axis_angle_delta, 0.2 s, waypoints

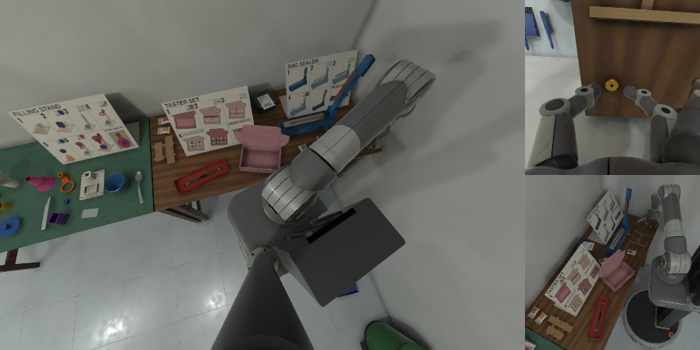R 155 -663 46, 0 0 -100, 97 -26 0, 38, tips 0 -31 176, 30 124 157, 0 30 178, -30 122 159. Camera -12 128 913, 31 -19 -93, -51 -86 0

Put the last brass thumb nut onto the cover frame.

position: -0.1 -0.1 -1.8; thumb: 0.0 0.0 0.0; index: 0.0 0.0 0.1; middle: 0.0 0.0 0.0; ring: 0.0 0.4 -0.4
